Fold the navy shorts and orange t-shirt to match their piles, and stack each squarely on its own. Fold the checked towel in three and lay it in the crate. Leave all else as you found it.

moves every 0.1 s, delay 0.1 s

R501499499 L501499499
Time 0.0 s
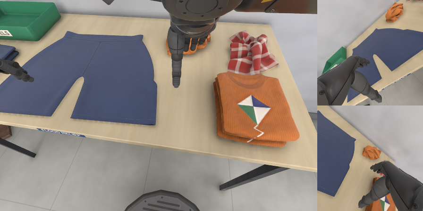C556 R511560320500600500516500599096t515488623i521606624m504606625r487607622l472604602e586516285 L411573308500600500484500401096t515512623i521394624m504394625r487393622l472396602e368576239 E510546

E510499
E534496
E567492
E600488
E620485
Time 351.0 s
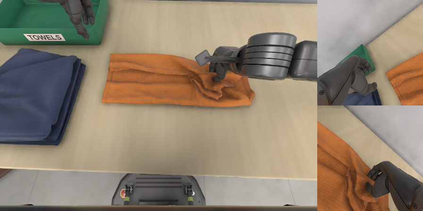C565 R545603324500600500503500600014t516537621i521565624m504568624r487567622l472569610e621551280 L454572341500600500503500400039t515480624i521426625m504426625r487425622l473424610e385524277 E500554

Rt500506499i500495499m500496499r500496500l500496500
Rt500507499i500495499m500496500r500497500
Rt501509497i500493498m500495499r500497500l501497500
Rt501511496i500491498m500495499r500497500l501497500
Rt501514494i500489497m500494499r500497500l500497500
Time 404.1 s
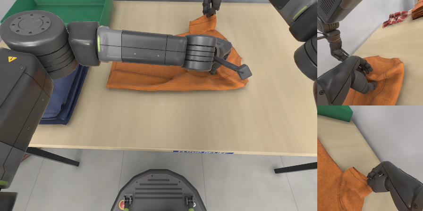C563 R549595401500600500453500588000t516550621i521558626m504552624r487549622l473551609e582552306 L551602343522596518444527422033t515477624i521429625m504429626r487428622l472427609e447553309 E500552

L507499503
L508499504
L508498504
L509498504
L509498505
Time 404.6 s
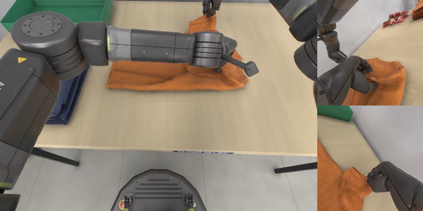C563 R549595401500600500453500588000t516550621i521558626m504552624r487549622l473551609e582552306 L555602345522596518444527422033t515477624i521429625m504429626r487428622l472427609e451554308 E500552

L509499504e510509498
L508499504e509512498
L508499504
L508498504
L508498504
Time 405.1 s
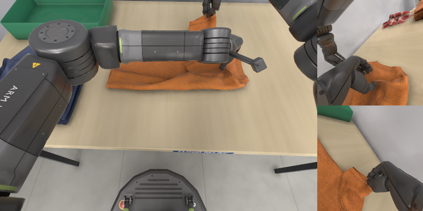C563 R549595401500600500453500588000t516550621i521558626m504552624r487549622l473551609e582552306 L560602348522596518444527422033t515477624i521429625m504429626r487428622l472427609e457557308 E500552

L508499504
L508498504
L507495504
L506492503
L504490503
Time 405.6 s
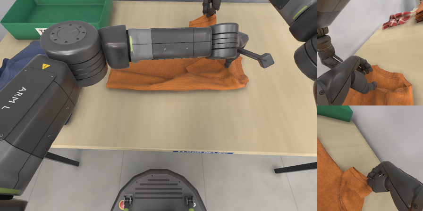C563 R549595401500600500453500588000t516550621i521558626m504552624r487549622l473551609e582552306 L564601351522596518444527422033t515477624i521429625m504429626r487428622l472427609e462557307 E500552

L502489500
L500488500
L499488499
L498488499
L497489499
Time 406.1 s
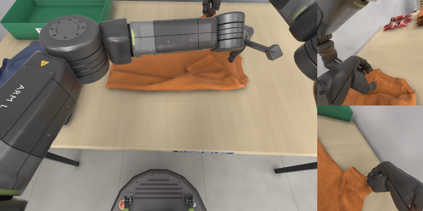C563 R549595401500600500453500588000t516550621i521558626m504552624r487549622l473551609e582552306 L566596351522596518444527422033t515477624i521429625m504429626r487428622l472427609e463554307 E500552

L497489499
L497490498
L496490498e497493500
L496492498e498494500
L497494499e499496500
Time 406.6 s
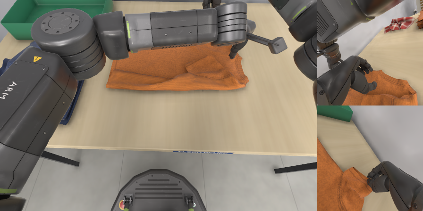C563 R549595402500600500453500588000t516550621i521558626m504552624r487549622l473551609e582552306 L564592351522596518444527422033t515477624i521429625m504429626r487428622l472427609e462552307 E500552

hold
hold
hold
hold
hold
L491497496499498500500
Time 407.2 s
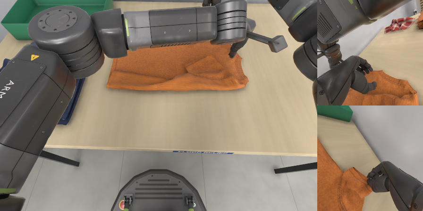C563 R549595402500600500453500588000t516550621i521558626m504552624r487549622l473551609e582552306 L564591351522596518444527422033t515477624i521429625m504429626r487428622l472427609e461550307 E500552

L482495492498495501500
L472494489496492502500
L466494487495490503500t500499500i500501500m500501500r500501500
L462495486494488503500e477491502
L461495486494488503500l500501500e476490502
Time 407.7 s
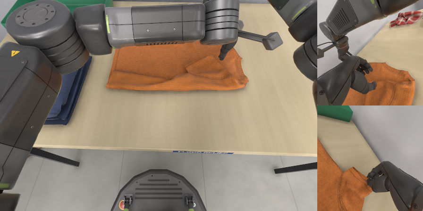C563 R549595402500600500453500588000t516550621i521558626m504552624r487549622l473551609e582552306 L552589347517597515453521414033t515477624i521429625m504429625r487429622l472427609e454549308 E500552

L460496486494488503500m500501500e477492501
L461498487494488503500t500499500r500501500e478494500
L461498488494488503500i500501500
L460500487494489504500
L461501488495492504500m500501500
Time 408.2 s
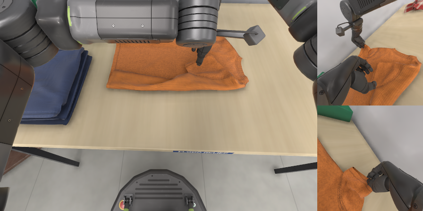C563 R549595402500600500453500588000t516550621i521558626m504552624r487549622l473551609e582552306 L531589340510599507473510404030t515476624i521430625m504430625r487430622l472428609e441545308 E500552

L461504489496495504500t500499500r500501500l500501500
L461509489497497504500e471500495
L463512490497498504500
L467513491498498504500i500501500
L471513492498498503500
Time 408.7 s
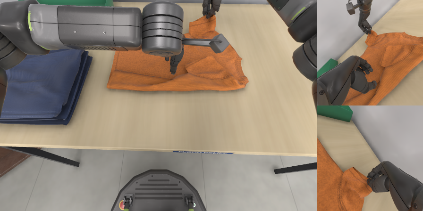C562 R549596402500600500453500588000t516550621i521558626m504552624r487549622l473551609e582552306 L512593335503600502480503402029t515475624i521431625m504431625r487431622l472428609e427545306 E500552

L479510494498498502500
L485507496499499502500
L492503498
hold
hold
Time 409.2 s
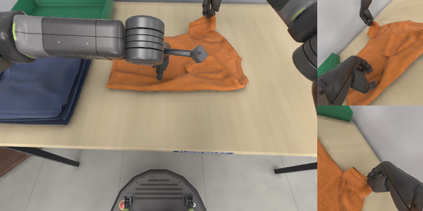C563 R549596402500600500453500588000t516550621i521558626m504552624r487549622l473551609e582552306 L503598333500600500482500402028t515475624i521432625m504431625r487431622l472429609e419547304 E500552

hold
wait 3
L497502499499499500500r500501500l501502500
L495506500498498500500t500495499i500502500m500502500r500502500
L495509501498498500500t500498500
L496509501498498500500t500496499r500502500l500502500
